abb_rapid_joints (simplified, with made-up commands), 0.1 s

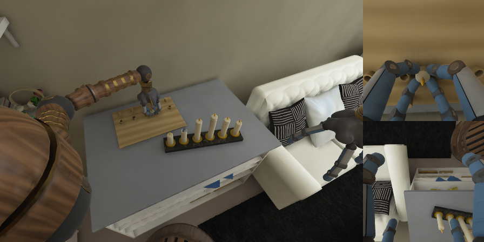R joints 68 98 -93 120 95 -83 -38, 584 -339 278, 1 -1 -100, 0 100 -1, 195, tips 0 -110 179, 109 0 179, 0 109 179, -109 0 179. L joints 62 69 -94 82 70 -83 18, 708 479 32, 0 0 -100, -100 5 0, 27, tips 0 22 178, 24 0 178, 0 -24 178, -22 0 179. Torso joints 386. Base. Head 22 50. Camera 108 29 806, 59 24 -77, 37 -93 0
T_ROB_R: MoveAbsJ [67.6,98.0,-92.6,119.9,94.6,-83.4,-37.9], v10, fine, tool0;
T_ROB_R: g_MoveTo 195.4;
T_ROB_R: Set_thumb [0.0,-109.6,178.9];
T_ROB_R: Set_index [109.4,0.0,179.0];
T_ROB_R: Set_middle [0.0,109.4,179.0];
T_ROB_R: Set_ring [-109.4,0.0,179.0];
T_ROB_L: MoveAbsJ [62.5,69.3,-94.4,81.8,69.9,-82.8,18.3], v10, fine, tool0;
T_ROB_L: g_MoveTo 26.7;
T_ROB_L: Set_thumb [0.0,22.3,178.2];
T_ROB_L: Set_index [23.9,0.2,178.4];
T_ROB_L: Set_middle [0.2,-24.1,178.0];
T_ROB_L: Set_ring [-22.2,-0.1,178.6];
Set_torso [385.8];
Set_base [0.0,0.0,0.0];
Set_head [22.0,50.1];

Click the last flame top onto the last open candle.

T_ROB_L: MoveAbsJ [62.7,69.7,-94.0,82.5,70.2,-83.4,18.5], v30, fine, tool0;
T_ROB_L: g_MoveTo 10.9;
T_ROB_L: Set_thumb [0.0,10.3,172.2];
T_ROB_L: Set_index [5.5,0.1,169.1];
T_ROB_L: Set_middle [0.0,-6.0,168.8];
T_ROB_L: Set_ring [-3.0,0.0,168.3];
Set_base [0.0,0.2,0.0];
